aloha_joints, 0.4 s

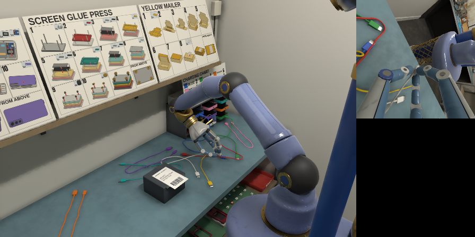R joints 18 53 10 75 -20 103 -129, 421 -138 93, -77 -9 -63, -41 83 38, 9, tips 0 -14 146, 9 5 144, -11 7 146. Torso joints 460. Base. Camera -130 734 759, 59 -67 -45, -75 -66 0
[0.313, 0.917, 0.183, 1.314, -0.348, 1.806, -2.255, 0.06, 0.000, -0.014, 0.146, 0.009, 0.005, 0.144, -0.011, 0.007, 0.146, 0.460, 0.000, 0.000, 0.000]

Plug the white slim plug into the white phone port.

[0.456, 0.687, 0.150, 1.415, -0.018, 1.723, -1.961, 0.00, 0.000, -0.004, 0.141, 0.002, 0.002, 0.139, -0.001, -0.003, 0.139, 0.460, 0.000, 0.000, 0.000]
